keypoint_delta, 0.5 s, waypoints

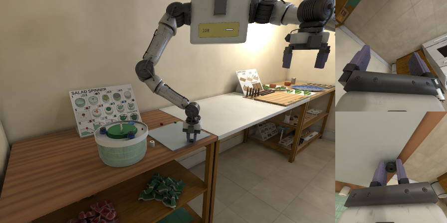R 128 471 901, 0 100 0, 96 0 -29, 25. L 476 53 652, 0 100 0, 98 0 -18, 94. Base. Camera 498, 0 32 95, 100 1 0

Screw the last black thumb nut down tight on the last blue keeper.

R403398490521499487476499514 L500500500 B500500500
